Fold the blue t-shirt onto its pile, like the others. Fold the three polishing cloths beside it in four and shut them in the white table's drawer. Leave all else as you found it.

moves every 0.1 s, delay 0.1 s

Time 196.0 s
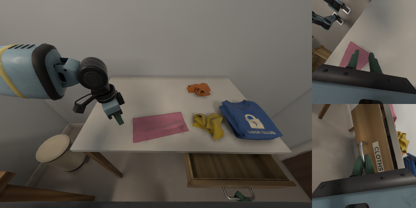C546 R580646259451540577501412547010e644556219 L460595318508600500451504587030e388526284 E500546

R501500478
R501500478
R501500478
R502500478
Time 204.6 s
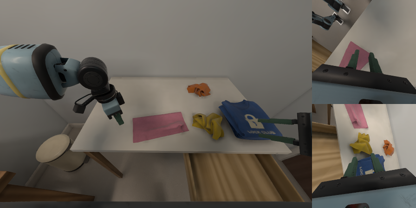C546 R587585303451566556500435576040e619487223 L460595318508600500451504587030e388526284 E500546

R488500516
R495500507
hold
R500500500
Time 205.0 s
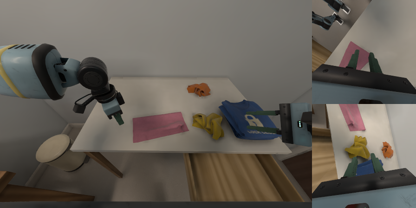C546 R583585309451567556500436576040e619488229 L460595318508600500451504587030e388526284 E500546

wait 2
R500500500499501501500
R501499500499502504500
R501498501499505506500
R501497502499507509500
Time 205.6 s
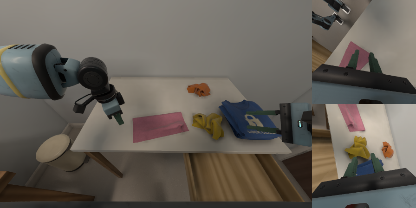C546 R583585309450566556503436577040e620488229 L460595318509600500451504587030e388526284 E500546

R502496502498509512500
R502495502497512515500
R501494503496513517500e514514487
R502494503496514520500e516518486
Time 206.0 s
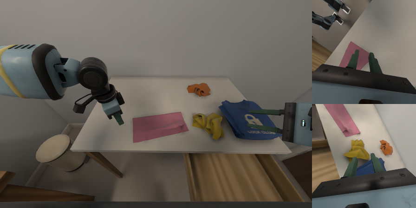C546 R584583310448559562525441577040e623492226 L460595318509600500451504587030e388526284 E500546

R503493504496516524500
R501493505495517527500
R501494506493517530500e517525488
R501494506492517533500e518529488
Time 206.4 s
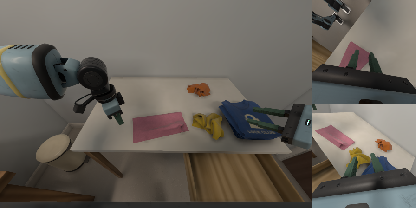C546 R584580312445544571561463570040e630501220 L460595318509600500451504587030e388526284 E500546

R500494507492517535500e518532489
R499495508491516538500e517535492
R498496510490515541500e515538495
R496497511489514543500e514540498
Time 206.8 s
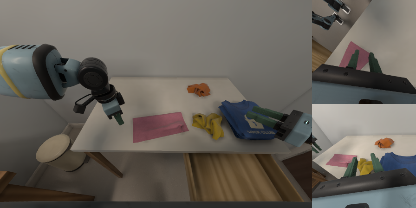C546 R584578315446525581584512552040e638515216 L460595318509600500451504587030e388526284 E500546

R494499512488513545500e512543503
R493500515487511546500e510541508
R491501516486510546500e507541511
R490502518486509544500e505539514
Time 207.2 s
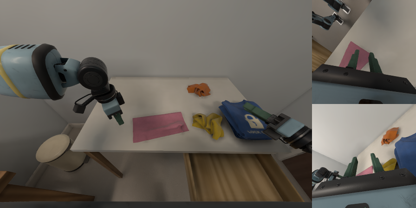C546 R582577321453505588562573528040e644533217 L460595318509600500451504587030e388526284 E500546

R489504519486508542500e502537519
R488507519486507540500
R486508519485506538500
R484508520485505536500e496527525
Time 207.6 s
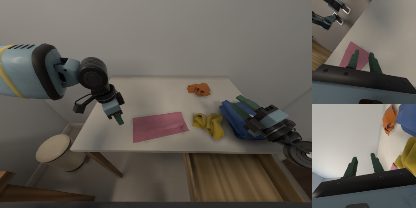C546 R577578329464498593504600504040e645549224 L460595318508600500451504587030e388526284 E500546

R481510520484504533500e494522528
R478512519483504531500e491520531
R475515517482504529500e490518531
R472514515481503528500e489515531
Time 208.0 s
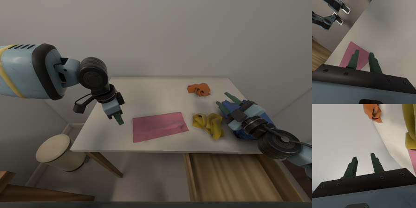C546 R569583338470504595454587482040e642560237 L460595318508600500451504587030e388526284 E500546

R469514513481502526500e487512532
R467514510480502523500e486507533
R465513508480503521500e484505534
R463512505479503519500e482503534
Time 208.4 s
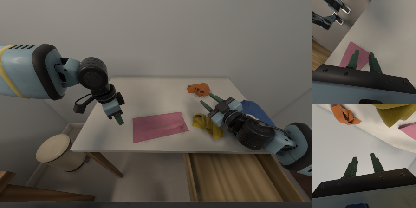C546 R555589343469520593424553463040e636566251 L460595318508600500451504587030e388526284 E500546

R463512502479503517500e481500534
R463511499479503514500e481496533
R464510497479503511500e478493533
R466508494479504509500e477491531
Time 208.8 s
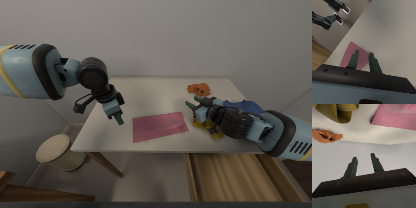C546 R538594344466541585412518456040e628566266 L460595318508600500451504587030e388526284 E500546

R468508491480505507500e478489529
R471506489481505504500e476486528
R474505487481505502500e476485526
R477504484482505500500e476484523
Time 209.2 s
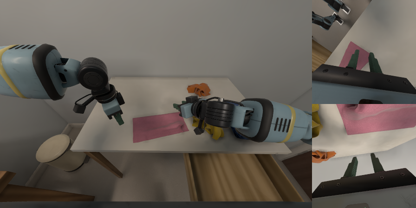C546 R524598341466561572408495460040e617562280 L460595318508600500451504587030e388526284 E500546

R480503483484504498500e475482521
R482501482486504497500e478482518
R486501481487505496500e477484516
R489500482488504495500e477483514
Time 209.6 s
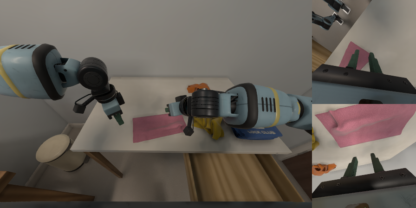C546 R515599333472578556406488469040e607554289 L460595318508600500451504587030e388526284 E500546

R491500482489504494500e479484512
R492499483490504494500e482485510
R494498485492503494500e484486508
R496498486493503495500e486488506
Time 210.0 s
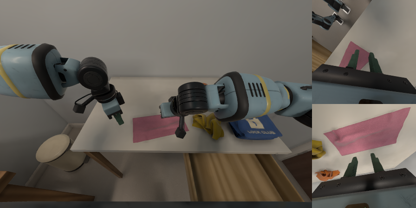C546 R511599325482588544403492477040e598547294 L460595318508600500451504587030e388526284 E500546

R497498488494503495500e488488505
R498498490495502495500e490490504
R499498491496501496500e492493503
R499499493498501498500e493496502
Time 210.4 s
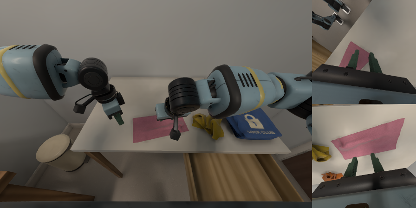C546 R509598320491593536402498482040e592542297 L460595318508600500451504587030e388526284 E500546

R500500496499501498500e497496501
R500499498
R500500500499500500500
hold
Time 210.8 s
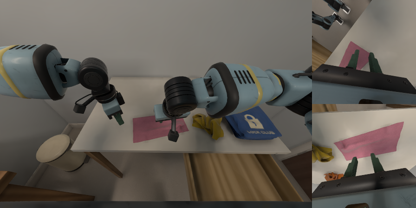C546 R509598318494594534402500483040e590541297 L460595318508600500451504587030e388526285 E500546

hold
hold
L500500503500504500500
R500501500 L500500507499508499503
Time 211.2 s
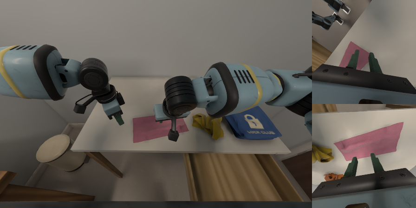C546 R509598318494594533402500483040e590541297 L460595318508600500451504587030e388526285 E500546

R500502500 L501500510499512499500
R499502500 L501500513499516499500
R499502500 L501501514499518499500
R499503500 L501500513499518499500
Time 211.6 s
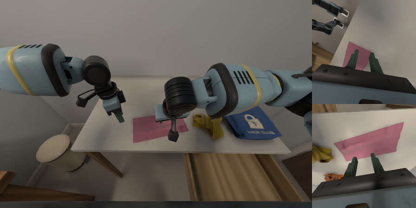C546 R509599318494594533402500483040e590541297 L461595322509600497467506594033e390528286 E500546

R500503500 L502500512499517499500
R500503500 L503500512499517499503
R499503500 L503500512499518499500
R499503500 L503501511498518499500e512501507
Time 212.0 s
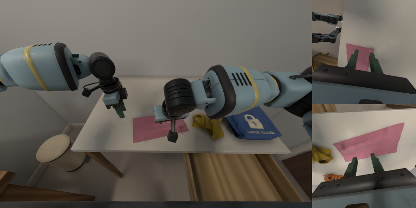C546 R509600318494594534402500483040e589542298 L462595328509599492494508599035e393531289 E500546

R499503500 L504500510498518499500e512502507
R499503500501500500500 L504500509499518499503e511505507
R499503500 L504500508499517499500e510504506
R499503500 L504500508499517499500e511503506
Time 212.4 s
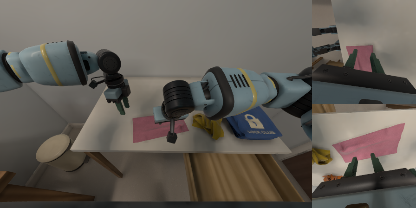C546 R508601318494594534402500483040e589542298 L463595332508599487522511597039e398532292 E500546

R499504500 L505500507499518498500e511502505
R499504500 L505501505499518498500e510505505
R499503500 L506501505499517498500e510505505
R499504500 L508502504498517497500e512507506
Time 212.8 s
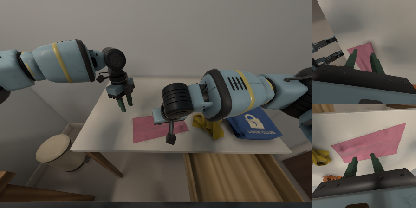C546 R508602318494594534402500483040e588543298 L465595335506598483547512587039e403533295 E500546

R499505500 L513502504498517496500e514505506
R498505500 L516505504498517495500
R498506500 L519508504498517495500
R498504501 L522508504499517495500
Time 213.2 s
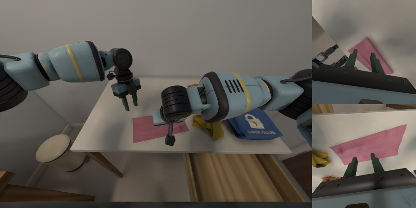C546 R507604318494594534402500483040e588544298 L470596337507597478569511571039e409536298 E500546

R498506501 L525510503499517496500
R497506501 L527511503498517496500
R497506500 L529512502498517495500
R498506501 L531513502499517495500e533510505
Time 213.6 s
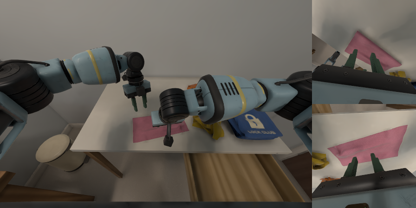C546 R506606318494594534402500483040e587546299 L481600338507596474586508550039e421542301 E500546

R498506501 L533514501499517496500e539510504
R498506501 L533513501498516496500e540512501
R498505500 L527512501499513496500e533511500
R498504500 L519508501500509497500
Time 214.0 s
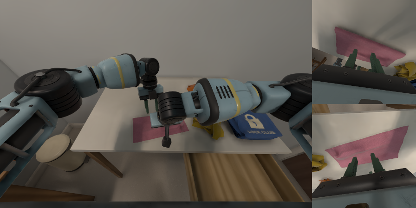C546 R505609319494594534402500483040e585548299 L495606339506595469597503526039e437547303 E500546

L510504500500505498500
hold
hold
hold
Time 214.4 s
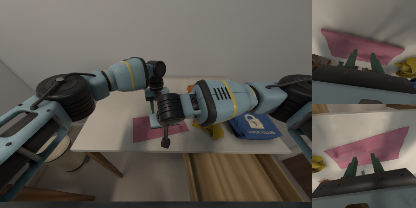C546 R504610319494594534402500483040e585548299 L501609339506595468599500517039e444550302 E500546

R500504500 L500504500
R500510499 L501510500
R501516498 L501517500
R501519498e498508500 L501519501500499501500
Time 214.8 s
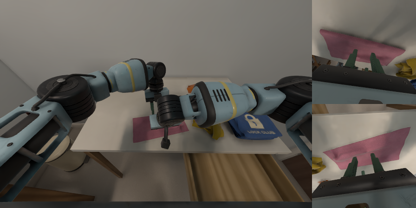C546 R505612318494594534402500483040e585550299 L501611339506595468599500517039e444551302 E500546

R501517498499500500500 L502517501
R500511499 L502512500
R500506499 L500506500
hold
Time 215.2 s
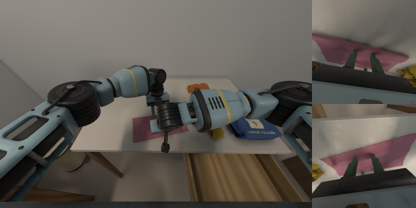C546 R505619318494594533402500483040e584553299 L502618339505595468598500518039e446555302 E500546

hold
hold
hold
R500501501 L500502499
R500503501 L501503499
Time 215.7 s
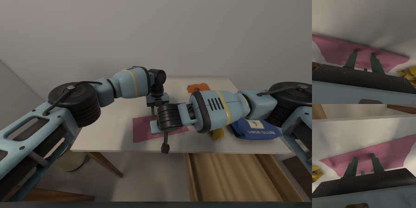C546 R505620317494594533402500483040e584553299 L501618340505595468598500518039e446555302 E500546

R500503501 L501504499
R500503501 L500504499
R500503501 L500504498
R500503501 L500503499
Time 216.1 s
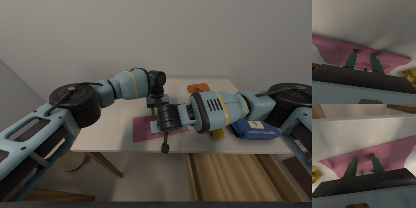C546 R505621318494594533402500483040e584554299 L502620339505595468598500518039e446556302 E500546

R500502502 L500504499
R500503502
hold
R500503501
L500504499
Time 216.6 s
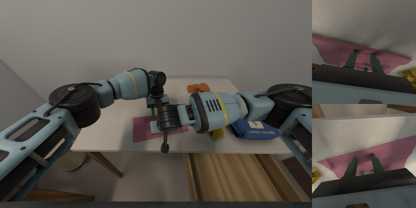C546 R505622318494594534402500483040e584555299 L502620339506595469598500518039e446556302 E500546

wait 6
R500504501500500499494 L500503499499500500496
hold
R501503501 L500504499
hold
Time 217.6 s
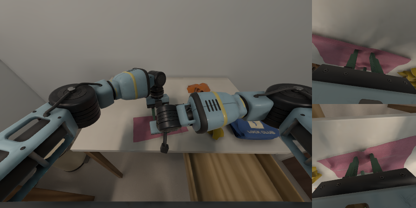C546 R504622319494594534402500483034e584555300 L502620339506595468598500518035e446556302 E500546

R501503501500501500496 L500504499500501501495
hold
R501504501 L500504500499500500500
hold
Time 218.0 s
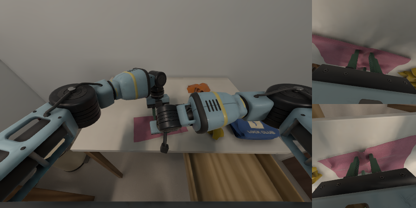C546 R504622319494594534401500483030e584555299 L502620339505595469598500518030e446556302 E500546

R501504501500500500495 L500504499500500500495
hold
R501503500 L499504500
R501504500
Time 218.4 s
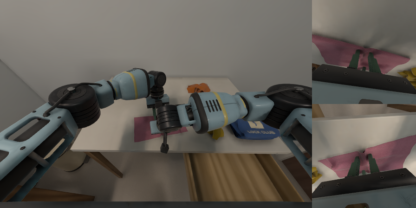C546 R505622319494594534401500483026e584555299 L502620339506595469598500518026e445556302 E500546

R501504501499500499495 L500504500499500501495
hold
R500504500500500500500 L500504500500500500500
hold
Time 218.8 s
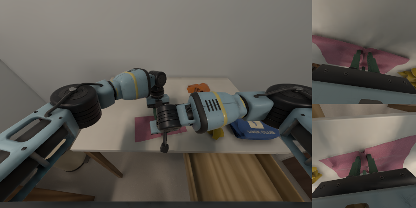C546 R505622319494594534401500483021e584555300 L502620339505595468598500518021e446556302 E500546

R501504500500500500495 L499504500500500500495
hold
L500504500
hold
R501504501499500499495 L500504500500500500495
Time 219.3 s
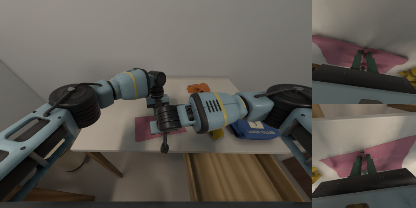C546 R504622319494594534401500483016e584555299 L502620339506595468598500518016e446556302 E500546

hold
hold
L500504500499500501500
R500504500500500500497 L499504500499500501496
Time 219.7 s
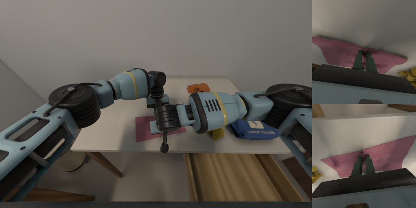C546 R505622319495594534401500483012e584555300 L502620339506595469598500518012e445556302 E500546

hold
hold
L499505500
R501504500499500500495
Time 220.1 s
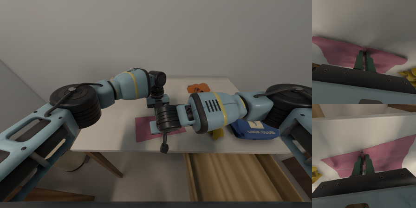C546 R504622319494594534401500483010e584555300 L502620339506595468598500518008e446557302 E500546

R501504500499500500495 L499504500
hold
hold
hold
hold
hold
hold
R501504501
hold
L499505500
hold
L499504500
hold
hold
hold
hold
hold
L499505500
hold
L499504500
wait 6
L499505500
hold
L499504500
hold
hold
hold
hold
hold
L499505500
hold
L499504500
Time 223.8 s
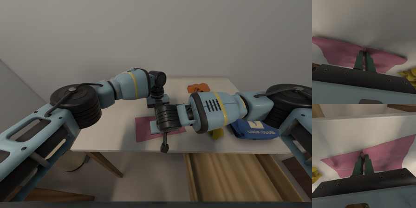C546 R504622319494594534401500483008e584555300 L502620339506595468598500518008e446557302 E500546

hold
hold
hold
hold
hold
L499505500
hold
L499504500
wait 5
L499505500
hold
hold
R501501500 L499502500
R501497500 L499498500
R500491501 L499492500500500500495
R500486500 L500486499
R500485499 L500485499500500500495
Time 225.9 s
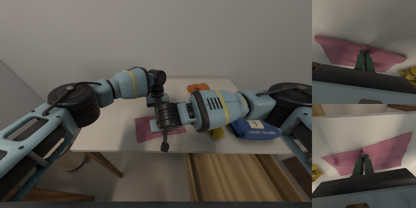C546 R505619318494594534401500483008e584554299 L502618339506595468598500518002e445556302 E500546

R500485500 L500486500
R500486500 L500486501
R499486500 L500486500
R499489500 L500488500
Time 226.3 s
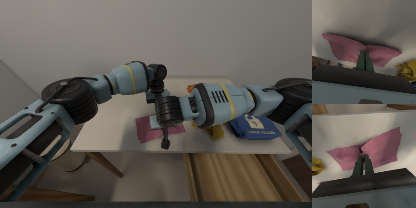C546 R505613318494594534401500483008e585550299 L502611339505595468598500518002e444553302 E500546

R500492500 L500492500
L500496500
R500499500 L500499500
hold
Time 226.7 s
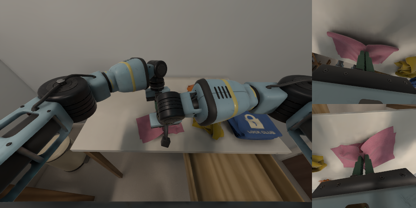C546 R505610319494594534401500483008e585549299 L502608338505595468598500518002e444551302 E500546

hold
R500493500 L500493500
R500485500e500488500 L500485500
R500476499 L499476500e498484500
R500471499 L499470500
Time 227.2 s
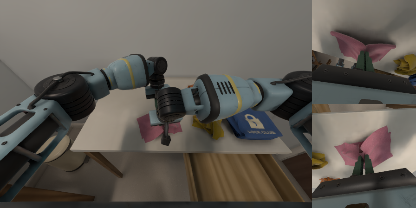C546 R505605318494594534401500483008e585546299 L502603338505595468598500518002e444549302 E500546

R501468500 L500467500
R501468500500499500500 L500469499
R502471500500495500500 L500471500500496500500
R503476500500491500500 L501475500500491500500
